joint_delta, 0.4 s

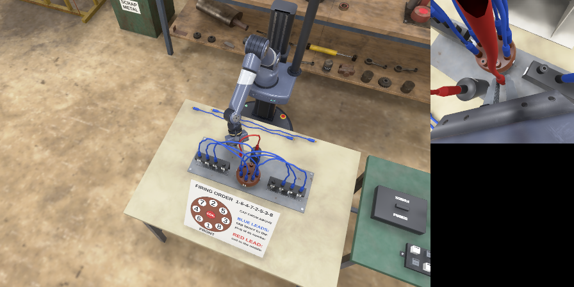R joints 6 45 83 41 37 -80, 629 31 135, 39 35 -85, 69 -72 2, 15. Torso joints 539. Base. Camera 1329 211 1529, -45 -20 -87, -37 93 -3

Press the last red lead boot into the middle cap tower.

R434520429526457609485 B500500500
